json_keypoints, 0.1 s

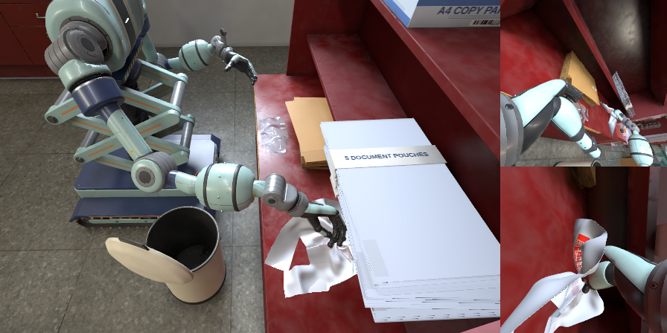R 694 -576 516, 33 -64 -69, 90 44 2, 0, tips 18 63 117, 21 74 125, 5 40 121, -12 57 122. L 459 108 602, -5 -100 -1, -95 5 30, 96, tips 15 12 123, 21 -106 124, 4 -106 125, -13 -107 122. Camera 474 -896 1210, 1 65 -76, 100 -2 0
{"right": {"points": [654.2, -498.4, 598.5, 684.5, -580.2, 515.4, 702.5, -571.4, 515.7], "thumb": [17.8, 62.8, 116.5], "index": [21.3, 74.4, 125.0], "middle": [5.0, 39.9, 121.3], "ring": [-12.3, 57.1, 121.9]}, "left": {"points": [464.7, 227.5, 602.5, 403.5, 110.3, 619.1, 514.1, 105.1, 584.4], "thumb": [15.0, 11.9, 123.1], "index": [21.1, -105.6, 124.2], "middle": [4.0, -106.2, 125.3], "ring": [-12.6, -106.9, 121.5]}}

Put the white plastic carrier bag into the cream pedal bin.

{"right": {"points": [619.4, -494.5, 626.6, 648.9, -576.9, 543.8, 666.7, -567.6, 543.3], "thumb": [17.8, 70.8, 111.5], "index": [20.3, 63.4, 122.0], "middle": [4.9, 37.9, 120.3]}, "left": {"points": [464.6, 227.6, 602.5, 403.5, 110.3, 619.0, 514.1, 105.2, 584.5]}}
